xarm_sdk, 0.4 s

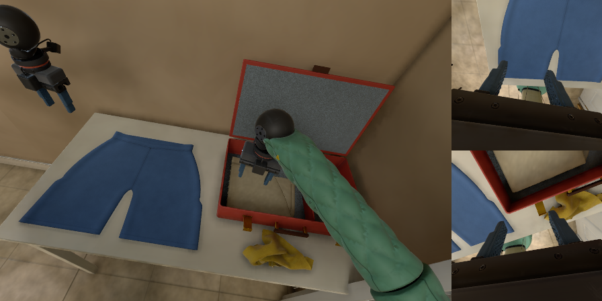R 728 -345 279, 0 0 -100, 2 -100 0, 70. L 698 271 360, 0 0 -100, 1 -100 0, 62. Base. Camera 357 -303 799, 64 10 -76, 30 -95 12
right.set_servo_cartesian([728.3, -345.5, 278.6, 180.0, 0.1, 1.2])
right.set_gripper_position(541)
left.set_servo_cartesian([698.0, 270.6, 359.8, -179.9, 0.2, 0.6])
left.set_gripper_position(479)
base.move(0.0, 0.0, 0.0)

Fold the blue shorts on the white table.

right.set_servo_cartesian([705.2, -291.2, 274.9, 179.9, 0.1, 2.5])
right.set_gripper_position(374)
left.set_servo_cartesian([717.2, 276.2, 344.5, -179.9, 0.3, 2.2])
left.set_gripper_position(374)
base.move(-0.1, 0.1, 0.0)
